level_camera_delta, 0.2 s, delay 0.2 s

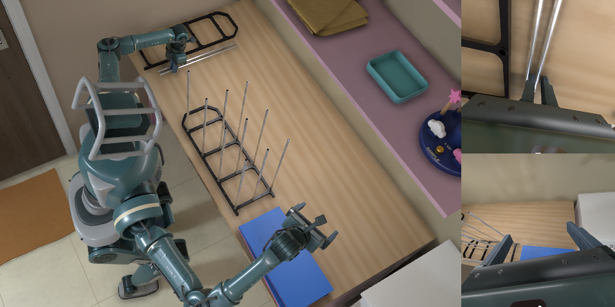R 356 1282 516, 58 57 58, 71 0 -71, 110. L -113 1713 1389, -14 99 -8, 49 0 -87, 13. Base. Camera 1728, 7 87 49, 100 -8 0

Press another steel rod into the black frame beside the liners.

R500500500 L500504500500500500487 B500500500
